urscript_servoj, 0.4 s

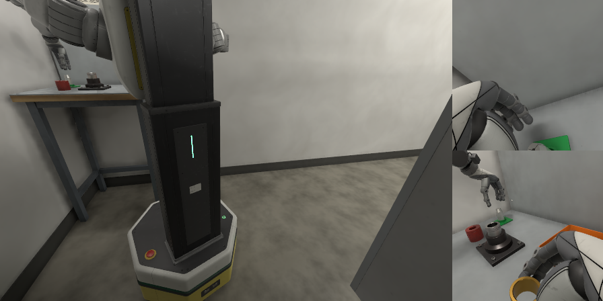R joints 78 60 -67 126 -122 44 -77, 499 22 969, -11 69 -72, 99 17 0, 33, tips 15 27 134, 26 75 135, 8 77 135, -11 47 60. L joints 110 56 -122 74 105 -36 37, 837 342 995, -1 -1 -100, -100 2 1, 65, tips 12 -10 134, 25 -91 136, 6 -91 135, -11 -92 131. Torso joints 614. Base. Camera -693 218 1022, 74 -51 -43, -56 -83 1
servoj([1.3661, 1.0526, -1.1733, 2.2012, -2.1218, 0.7737, -1.3434]) # right
rq_move(174) # right
set_thumb([0.015, 0.027, 0.134]) # right
set_index([0.026, 0.075, 0.135]) # right
set_middle([0.008, 0.077, 0.135]) # right
set_ring([-0.011, 0.047, 0.060]) # right
servoj([1.9173, 0.9736, -2.1318, 1.2891, 1.8261, -0.6282, 0.6397]) # left
rq_move(96) # left
set_thumb([0.012, -0.010, 0.134]) # left
set_index([0.025, -0.091, 0.136]) # left
set_middle([0.006, -0.091, 0.135]) # left
set_ring([-0.011, -0.092, 0.131]) # left
set_torso([0.614])
set_base([0.000, 0.000, 0.0000])

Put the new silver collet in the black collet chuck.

servoj([1.3669, 1.0531, -1.1734, 2.2014, -2.1205, 0.7736, -1.3442]) # right
rq_move(211) # right
set_thumb([0.016, 0.063, 0.120]) # right
set_index([0.024, 0.059, 0.130]) # right
set_middle([0.006, 0.057, 0.127]) # right
servoj([1.8892, 0.9745, -2.1098, 1.2460, 1.8373, -0.6370, 0.5942]) # left
rq_move(95) # left
set_thumb([0.012, -0.011, 0.134]) # left
